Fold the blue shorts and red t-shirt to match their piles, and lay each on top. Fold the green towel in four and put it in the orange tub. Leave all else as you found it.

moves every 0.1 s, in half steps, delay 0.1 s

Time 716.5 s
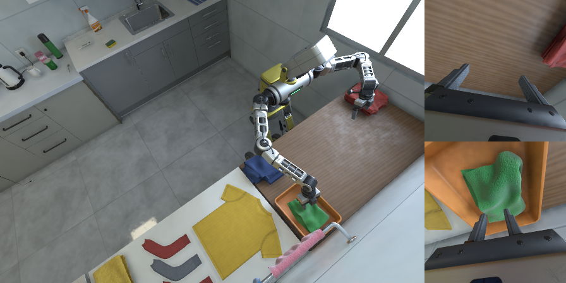C559 R590811312515594470590500543038e531750380 L693789449515597478583500556109e703752529

R501528476494492497500
R500524483494494497500
R501528490
R500536497
R501538501
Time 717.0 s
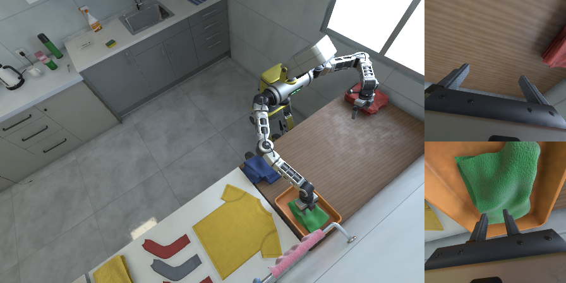C559 R590818307519593467588499548034e534755380 L693789449515597478583500556109e703752529

R500534500
R500530500
R500526500
R500524500
R500520500
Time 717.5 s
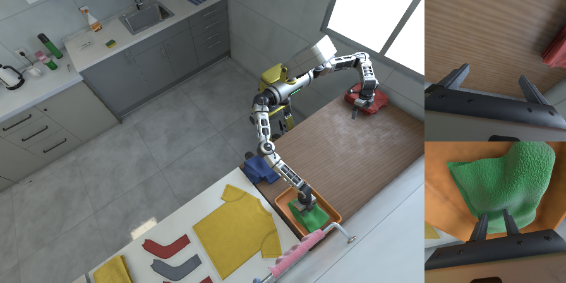C559 R590827307519593467588500548034e536760381 L694789449515597479583500556109e703752529

R500516500
R500514500
R500512500
R500510500
hold
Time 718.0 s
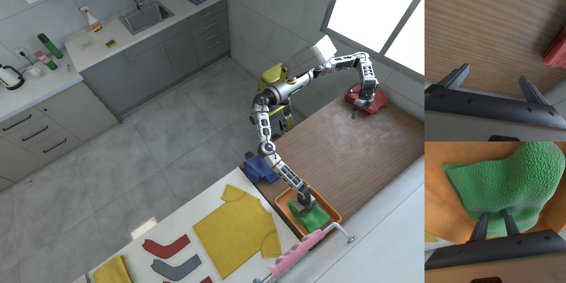C559 R590830307519592467588499548034e538761381 L693789449515597478583500556109e703752529

R499506501
R499496501
R500482500
R500466500
R499452501
R497446500e489466494
